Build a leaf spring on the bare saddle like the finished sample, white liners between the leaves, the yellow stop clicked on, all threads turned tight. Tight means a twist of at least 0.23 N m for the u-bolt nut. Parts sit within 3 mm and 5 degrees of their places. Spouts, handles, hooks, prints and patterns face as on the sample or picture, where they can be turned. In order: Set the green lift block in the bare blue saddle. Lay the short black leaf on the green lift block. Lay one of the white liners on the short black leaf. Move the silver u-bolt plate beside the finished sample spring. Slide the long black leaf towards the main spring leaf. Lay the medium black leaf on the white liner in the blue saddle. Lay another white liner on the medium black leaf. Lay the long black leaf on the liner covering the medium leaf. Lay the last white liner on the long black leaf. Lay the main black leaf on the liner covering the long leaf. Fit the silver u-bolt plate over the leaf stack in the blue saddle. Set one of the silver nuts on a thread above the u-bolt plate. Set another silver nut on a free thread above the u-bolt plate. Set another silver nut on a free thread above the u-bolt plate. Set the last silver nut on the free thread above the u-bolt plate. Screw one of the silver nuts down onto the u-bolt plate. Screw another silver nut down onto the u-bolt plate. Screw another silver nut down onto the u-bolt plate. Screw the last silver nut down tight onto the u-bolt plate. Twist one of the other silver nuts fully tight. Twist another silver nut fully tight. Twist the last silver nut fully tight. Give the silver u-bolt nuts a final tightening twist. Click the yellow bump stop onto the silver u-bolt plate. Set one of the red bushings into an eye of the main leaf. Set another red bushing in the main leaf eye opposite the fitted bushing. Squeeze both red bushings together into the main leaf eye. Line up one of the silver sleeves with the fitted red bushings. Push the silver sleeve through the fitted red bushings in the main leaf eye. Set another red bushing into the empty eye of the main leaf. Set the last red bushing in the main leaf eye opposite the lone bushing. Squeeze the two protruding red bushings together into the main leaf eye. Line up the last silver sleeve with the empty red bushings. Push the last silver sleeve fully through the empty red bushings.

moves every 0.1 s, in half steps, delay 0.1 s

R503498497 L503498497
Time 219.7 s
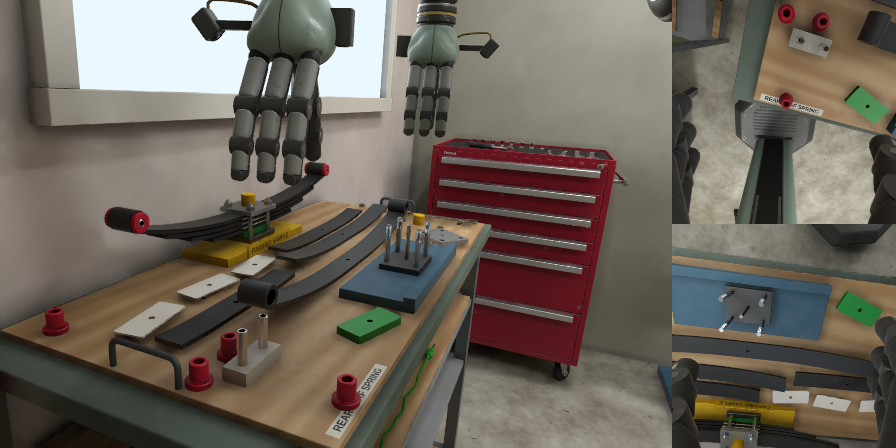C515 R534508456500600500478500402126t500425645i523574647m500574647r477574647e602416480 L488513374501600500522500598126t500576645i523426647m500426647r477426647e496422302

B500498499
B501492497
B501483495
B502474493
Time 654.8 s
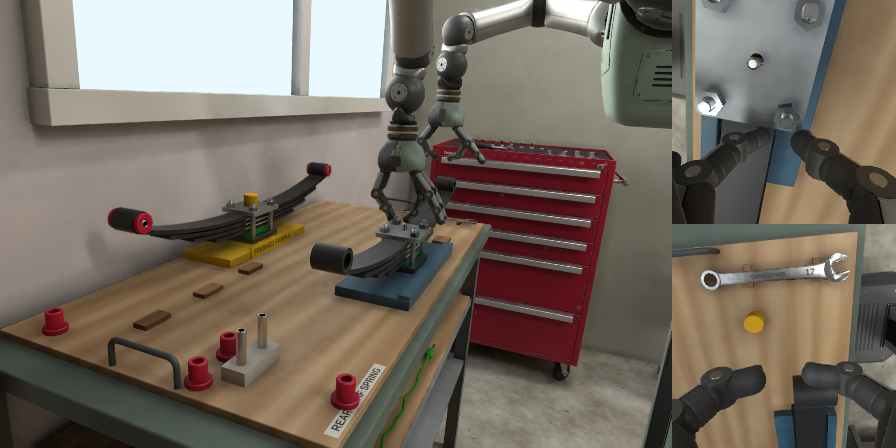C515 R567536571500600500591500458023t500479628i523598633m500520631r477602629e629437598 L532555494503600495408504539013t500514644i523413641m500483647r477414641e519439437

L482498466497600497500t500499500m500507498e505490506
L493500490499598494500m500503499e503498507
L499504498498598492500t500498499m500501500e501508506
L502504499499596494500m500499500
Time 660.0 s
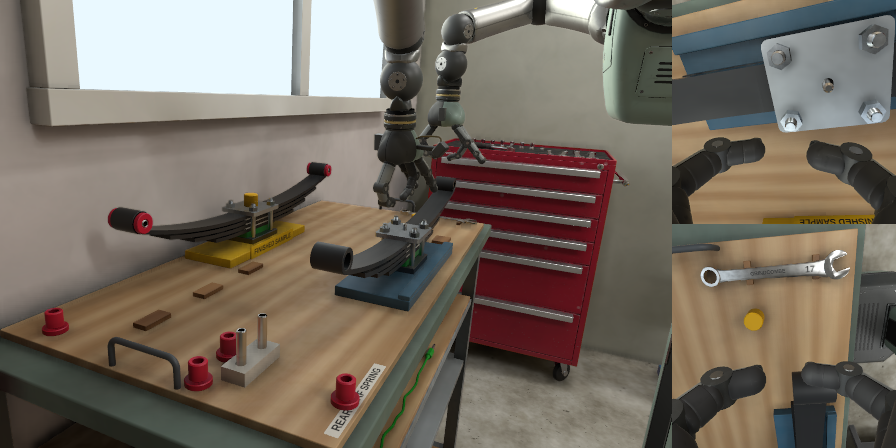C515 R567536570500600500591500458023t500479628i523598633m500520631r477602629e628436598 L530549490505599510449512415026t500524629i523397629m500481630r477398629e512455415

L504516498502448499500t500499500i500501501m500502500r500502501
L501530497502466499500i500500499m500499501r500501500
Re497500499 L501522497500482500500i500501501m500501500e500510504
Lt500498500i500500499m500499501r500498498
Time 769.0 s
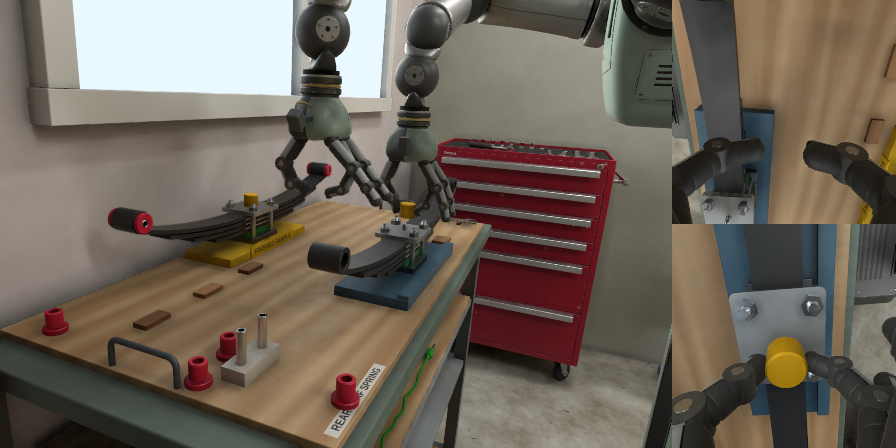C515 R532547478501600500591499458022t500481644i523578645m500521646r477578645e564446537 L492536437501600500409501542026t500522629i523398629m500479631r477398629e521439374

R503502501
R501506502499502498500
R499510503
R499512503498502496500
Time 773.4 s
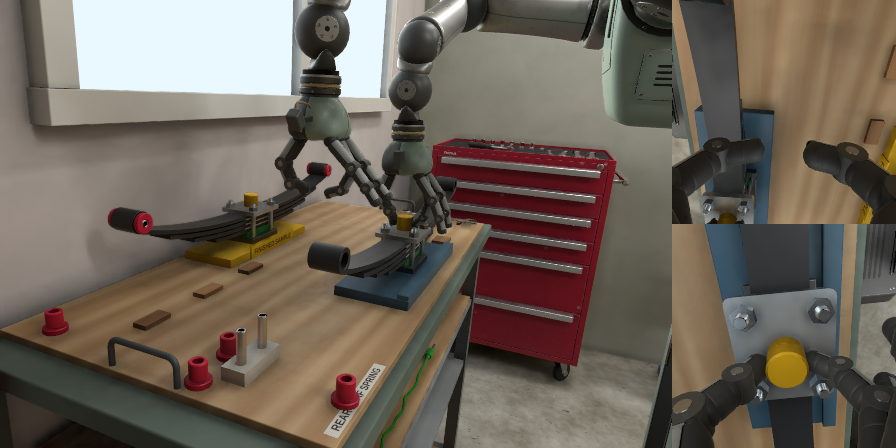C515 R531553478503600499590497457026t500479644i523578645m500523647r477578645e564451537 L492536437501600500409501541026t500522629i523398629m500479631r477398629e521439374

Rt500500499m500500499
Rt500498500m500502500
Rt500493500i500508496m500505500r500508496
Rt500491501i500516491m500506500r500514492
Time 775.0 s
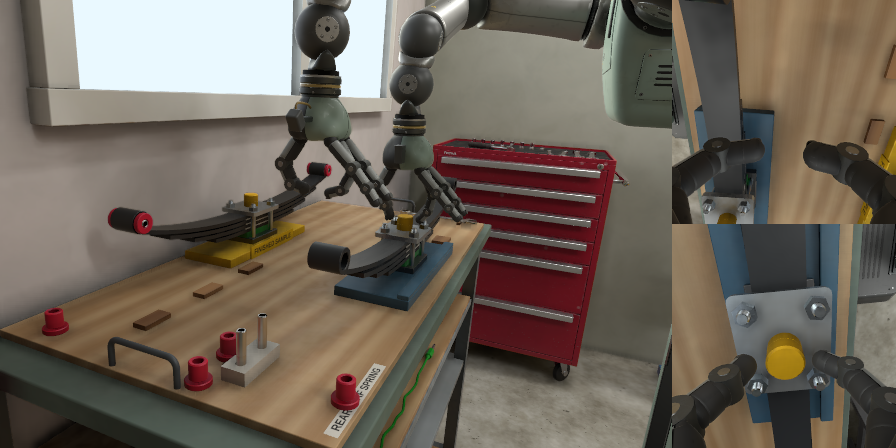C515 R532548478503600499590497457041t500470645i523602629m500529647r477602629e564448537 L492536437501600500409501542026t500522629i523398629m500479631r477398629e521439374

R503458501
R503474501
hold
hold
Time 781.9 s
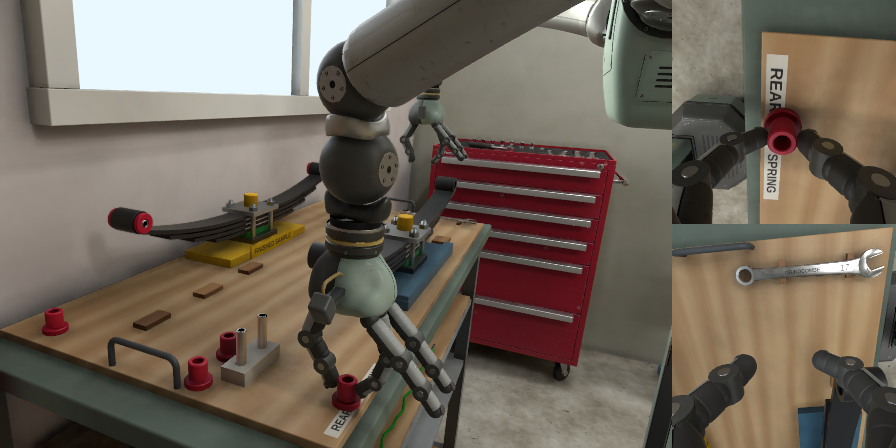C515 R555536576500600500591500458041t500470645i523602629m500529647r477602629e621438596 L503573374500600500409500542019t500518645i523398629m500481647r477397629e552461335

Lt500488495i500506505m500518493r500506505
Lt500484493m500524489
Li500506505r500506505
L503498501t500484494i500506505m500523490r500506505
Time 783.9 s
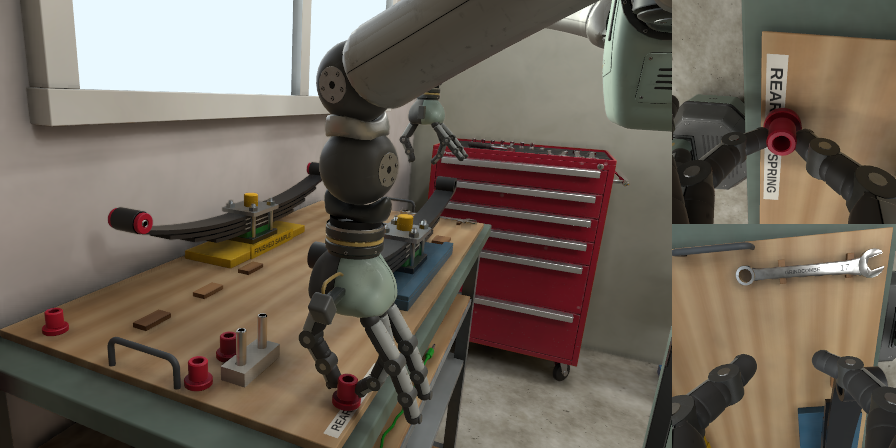C515 R555536576500600500591500458041t500470645i523602629m500529647r477602629e621438596 L503573374500600500409500542015t500516645i523418644m500483646r477420645e553463335

Le497502503
Le497502503
Le497502503
Le497502503
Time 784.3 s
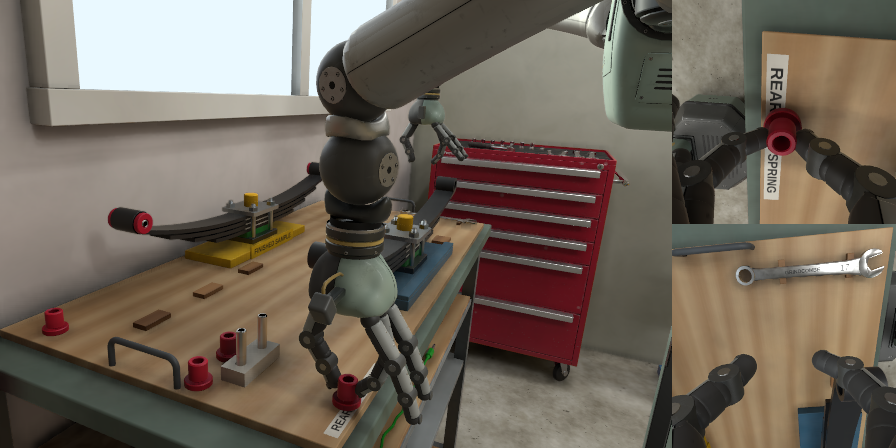C515 R555536576500600500591500458041t500470645i523602629m500529647r477602629e621438596 L503573374500600500409500542015t500516645i523419644m500483646r477420645e553463335

Le497502503
Le497502503
Le497502503
Le497504503
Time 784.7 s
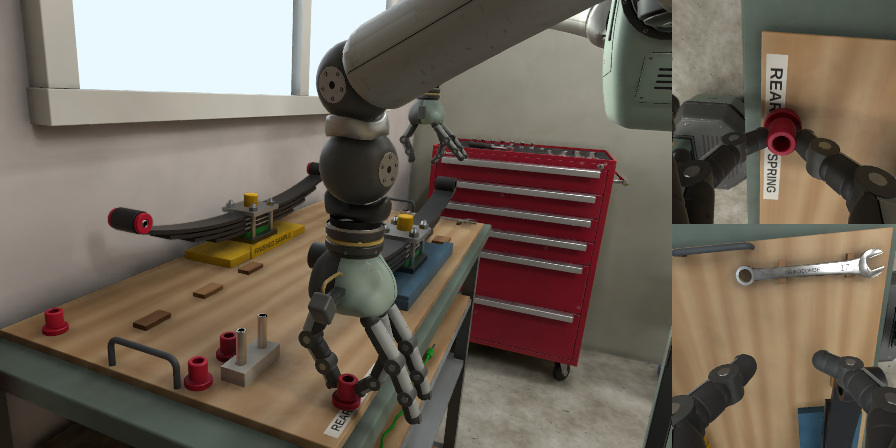C515 R555536576500600500591500458041t500470645i523602629m500529647r477602629e621438596 L503573374500600500409500542015t500516645i523419644m500483646r477420645e553463335

Le497504503
Le497502503
Le497502503
Le497504503
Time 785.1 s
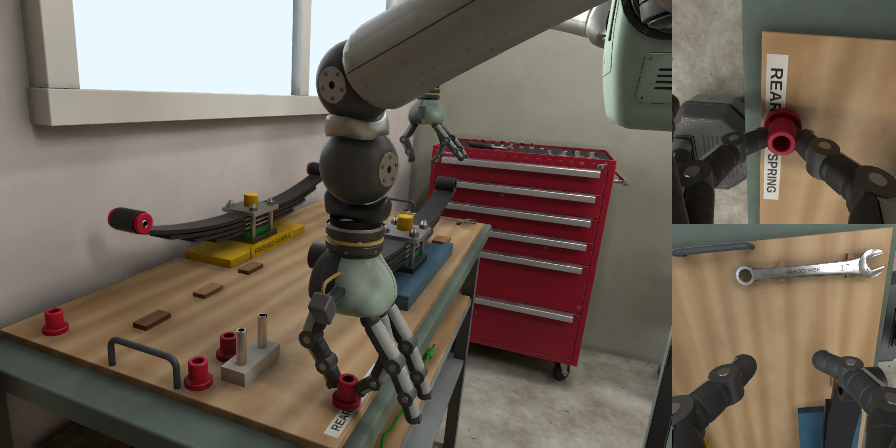C515 R555536576500600500591500458041t500470645i523602629m500529647r477602629e621438596 L503573374500600500409500542015t500516645i523419644m500483646r477420645e553464334

Le497504503
hold
R502498499t500498500m500501500 L503496501e497502503
R492500488495500503500 L501482502e501498502
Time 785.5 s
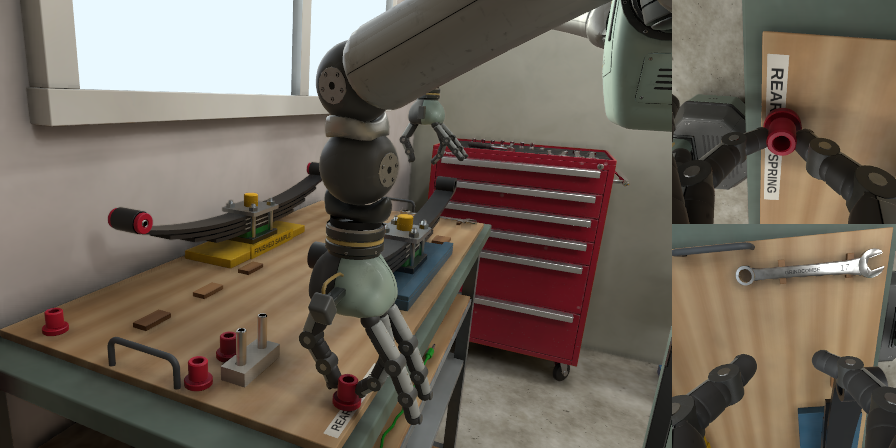C515 R555536576500600500591500458041t500470645i523602629m500529647r477602629e621438596 L503573374500600500409500542015t500516645i523419644m500483646r477420645e553464334

R479502474489500505500 L503466501e505492497
R466504459484500508500 L503444501e511486495
R453506445476500511500 L503424501e516482491
R443508434474500514500 L502410499e516482491
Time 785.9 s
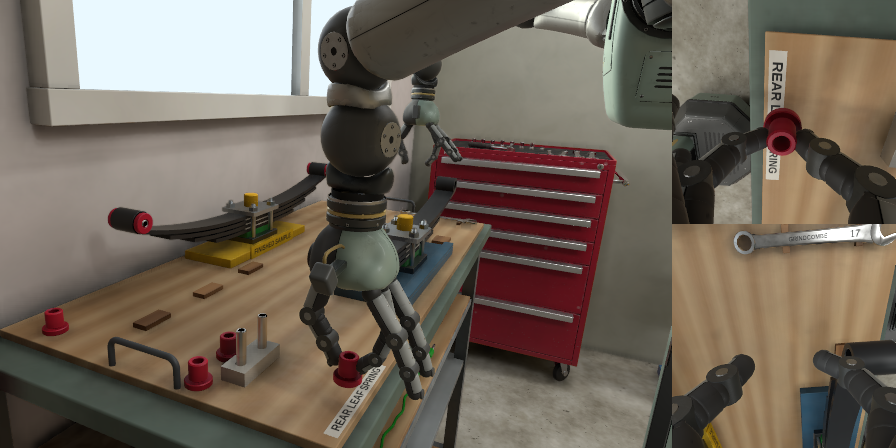C515 R547537567495599488591499458044t500468645i523602629m500530647r477602629e618440595 L503561374500600500409500542015t500516645i523419644m500483646r477420645e556461332

R439508429472500515500 L500406500e512484492
R435508426469500514500 L502406504
R435508426469500514500 L502414508502502499500
R435508426468500517500 L503426521504506500500
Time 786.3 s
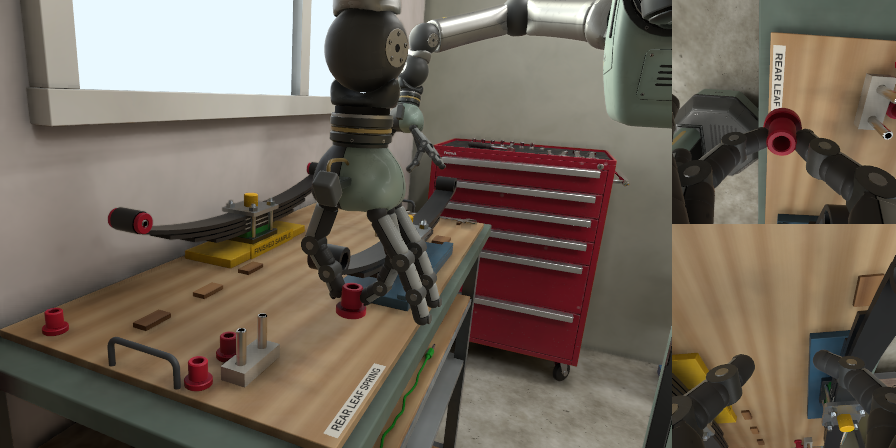C515 R533538550486593466591499458044t500468645i523602629m500530647r477602629e612446594 L503541375500600500410500543015t500516645i523419644m500483646r477420645e559456331

R435508426468500517500 L503442536505510502500
R437512426470500516500e469542486 L505464555508516503500e489490505
R438512427470500516500e471558485 L505480568512522503500e487518506
R444510436473502513500e476560487 L506492579513526505500e480538509
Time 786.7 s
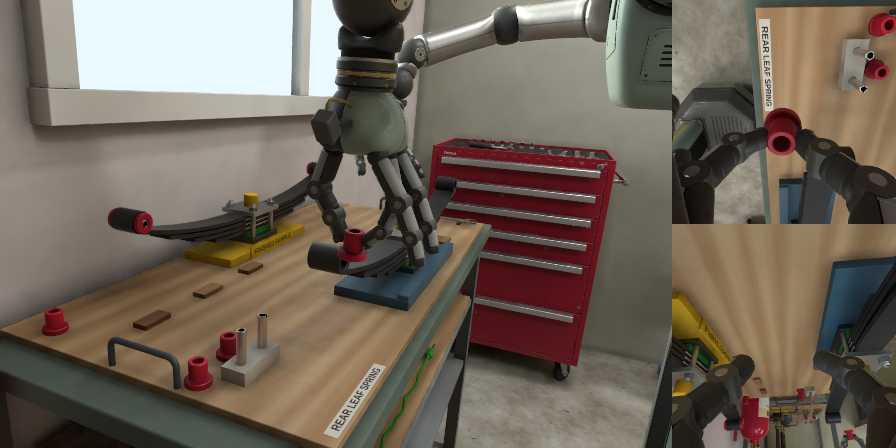C515 R518541533476581446591499459044t500468645i523602629m500530647r477602629e604454591 L504533386498600507415495553015t500516645i523419644m500483646r477420645e558453332

R453504445476502511500e479554488 L503496589514526507500e475546514
R468502460484500509500e484542490 L506500590515528504500
R481500478490500507500 L506502590515528504500
R493496490 L505502592516528506500
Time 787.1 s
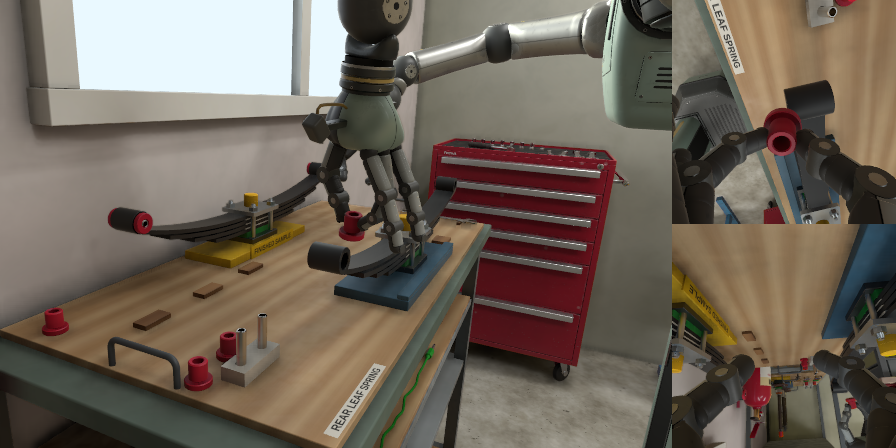C515 R509541524471572436591500458044t500468645i523602629m500530647r477602629e601463589 L504533405497598518429485568015t500516645i523419644m500483646r477420645e552460335

L506504590516528506500
L504504591516528506500
R503500501 L503504589516528506500
L503504589516528506500
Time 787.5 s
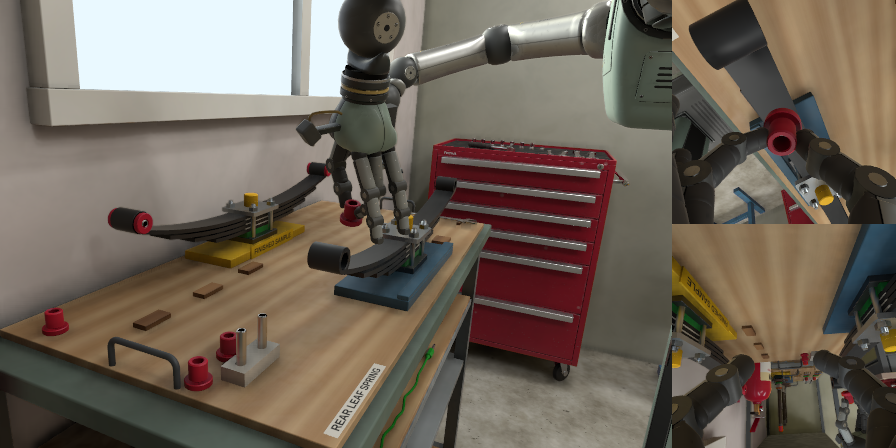C515 R509541523471571436591500458044t500468645i523602629m500530647r477602629e601463589 L505534425498595530446473580015t500516645i523419644m500483646r477420645e544464341

L504504591516528506500
L502504591516528506500
L502504591517528508500
L502506590517528508500
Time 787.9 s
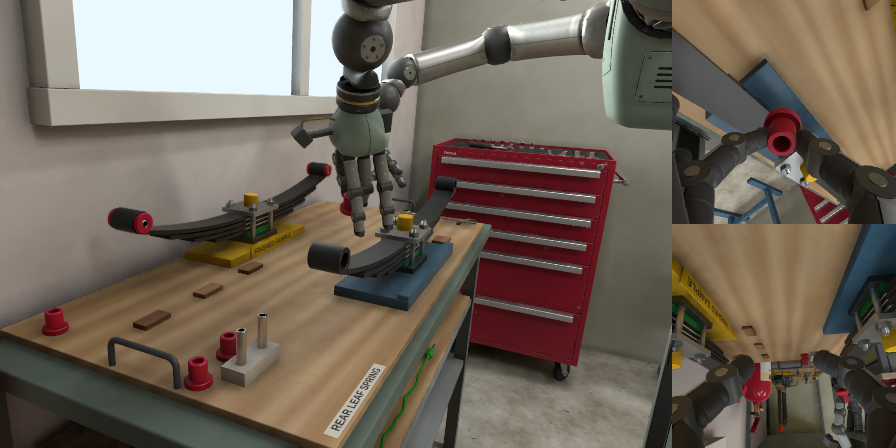C515 R509541524471571436591500458044t500468645i523602629m500530647r477602629e601463589 L505535446501591542465461585015t500516645i523419644m500483646r477420645e536469350

L502506590516528506500
L503506589516528506500
L502504591516526506500
L502504591516528506500
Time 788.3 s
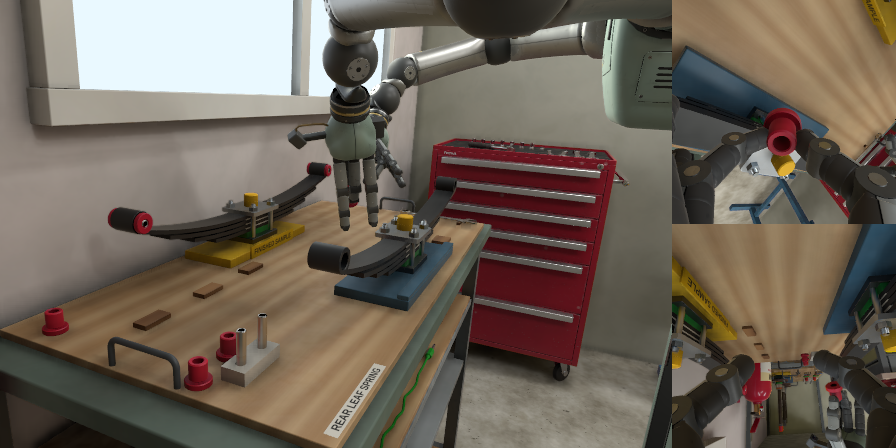C515 R509541524471571436591500458044t500468645i523602629m500530647r477602629e601463589 L505537466508585552486450585015t500516645i523419644m500483646r477420645e528475361

L501504592516528506500
L501504592516528506500
L501504592516528506500
L501506592517528508500
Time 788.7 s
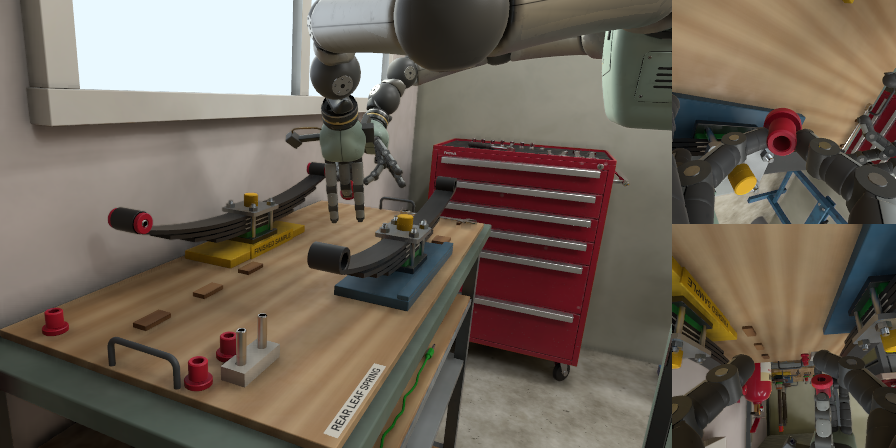C515 R509541524471571436591500458044t500468645i523602629m500530647r477602629e601463589 L505538487517579559506440580015t500516645i523419644m500483646r477420645e521481376

L502504581514524507500
L503500545508512503500
hold
L503498497501500502500
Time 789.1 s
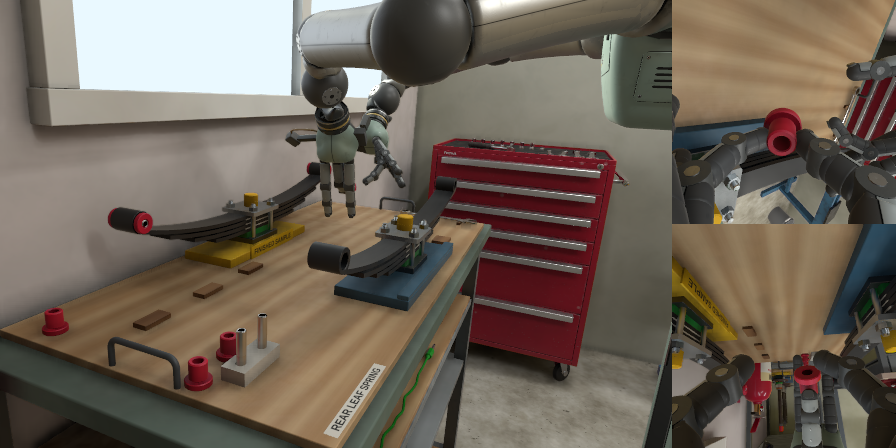C515 R509542524471571436591500458044t500468645i523602629m500530647r477602629e601463589 L505539498521576562516435574015t500516645i523419644m500483646r477420645e519483385

hold
hold
hold
hold
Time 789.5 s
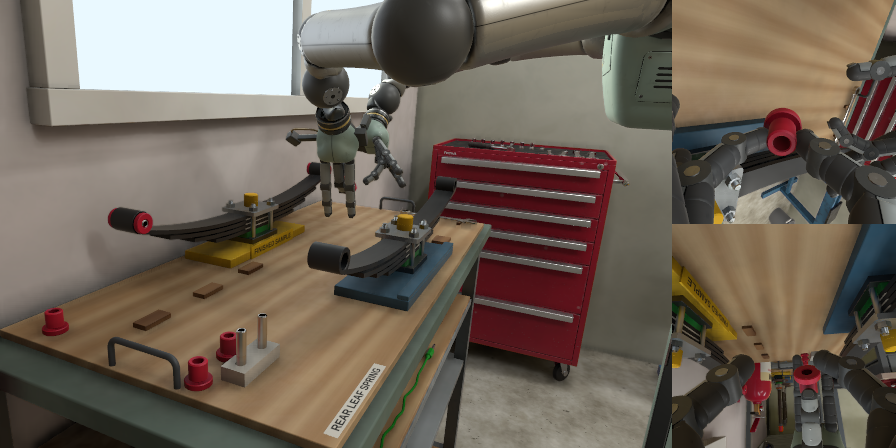C515 R509541524471571436591500458044t500468645i523602629m500530647r477602629e601463589 L505538498521576562517435574015t500516645i523419644m500483646r477420645e519483384

hold
hold
L503498497
L505500496
R502498499 L505500497
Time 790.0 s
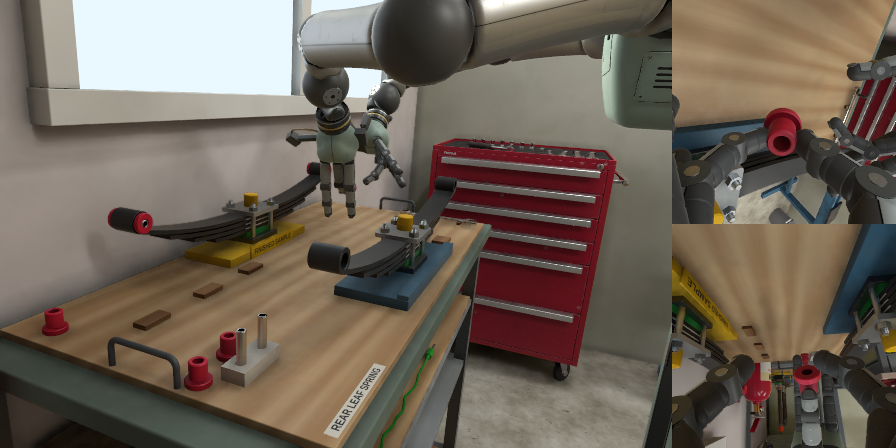C515 R509541524471571436591500458044t500468645i523602629m500530647r477602629e601463589 L505539497521576562517435574015t500516645i523419644m500483646r477420645e519483384

hold
L504498498
hold
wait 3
R503500501 L502506519503506501500
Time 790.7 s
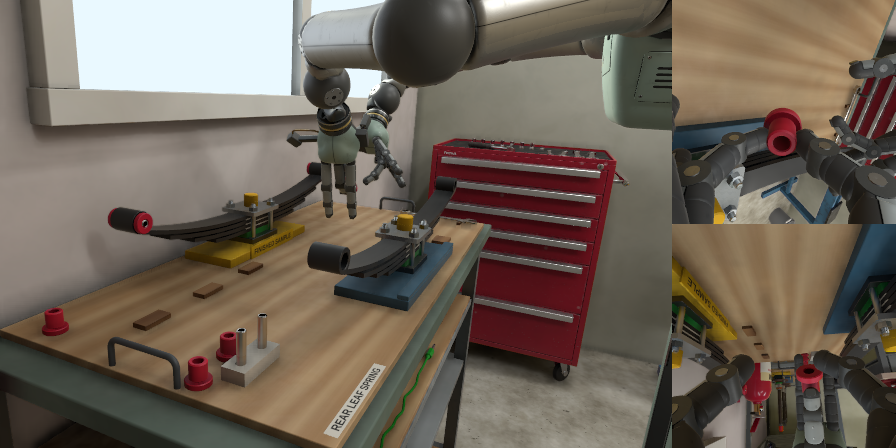C515 R509541524471571436591500458044t500468645i523602629m500530647r477602629e601463589 L505539497521576562517435574015t500516645i523419644m500483646r477420645e519483384

R503500503498500501500 L501512539507512501500
L500520557510516502500
L500522566511518504500
L500516553508514503500
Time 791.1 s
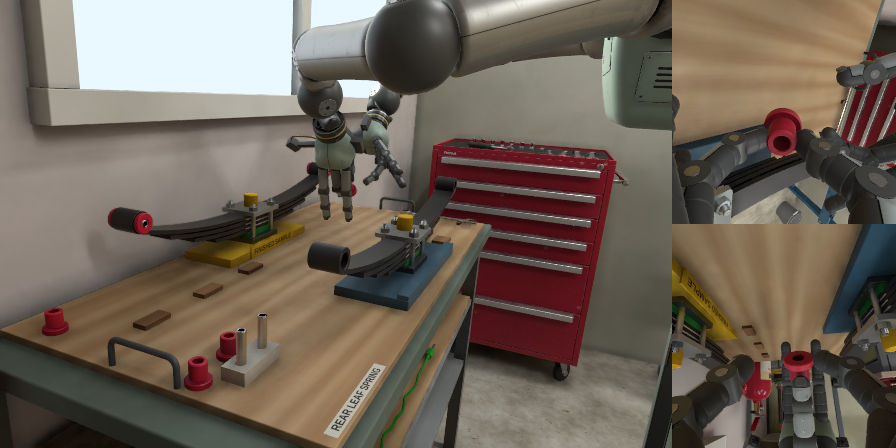C515 R509542524471570435591500458044t500468645i523602629m500530647r477602629e601464589 L505543509527572564526431567015t500516645i523419644m500483646r477420645e517485395

L502510532505510502500
L502504514
hold
hold
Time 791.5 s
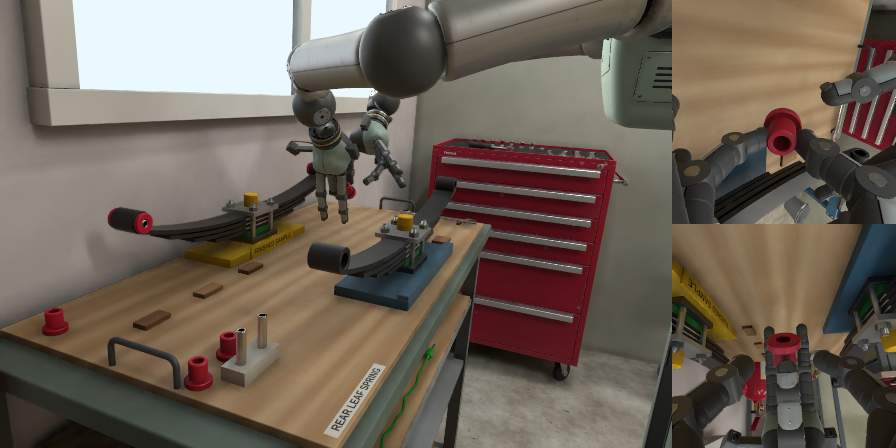C515 R509542524471570435591500458044t500468645i523602629m500530647r477602629e601464589 L505545514530571564530429564015t500516645i523419644m500483646r477420645e517486400

hold
hold
hold
L500496500
L498496501
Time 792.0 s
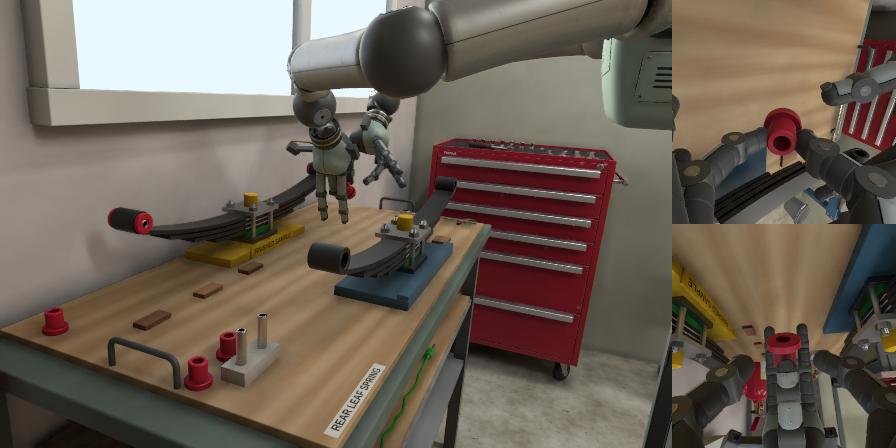C515 R509542524471570435591500458044t500468645i523602629m500530647r477602629e601464589 L505544514529571564529429564015t500516645i523419644m500483646r477420645e517486400

L500496500
hold
hold
R495508489
R490518478501500497500
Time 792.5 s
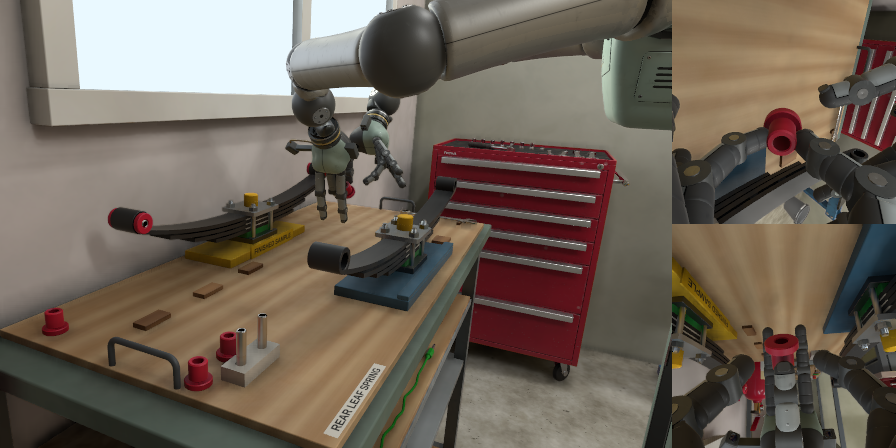C515 R509542524470570435591500458044t500468645i523602629m500530647r477602629e601464589 L505544514529571564529429564015t500516645i523419644m500483646r477420645e516486400

R488522475
R490522478
R495516485
R498508490
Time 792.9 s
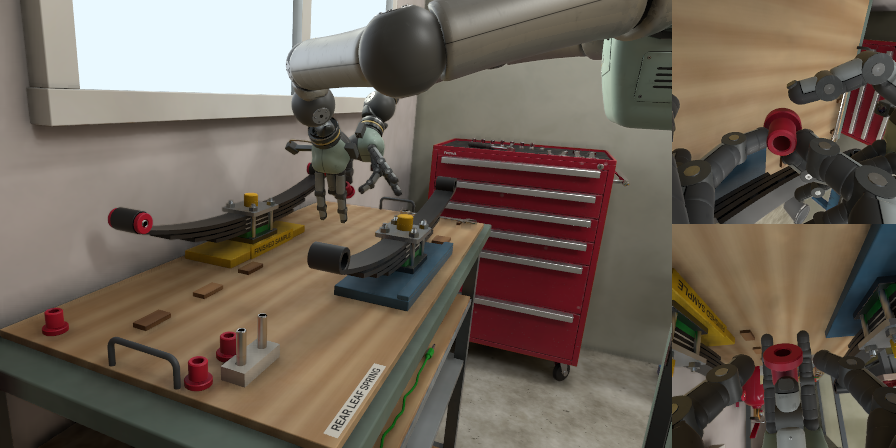C515 R506547519472571436591498458044t500468645i523602629m500530647r477602629e596467585 L504544514529571564529429564015t500516645i523419644m500483646r477420645e516486400

hold
hold
Rt500502500m500498500
Rt500505500m500495500
hold
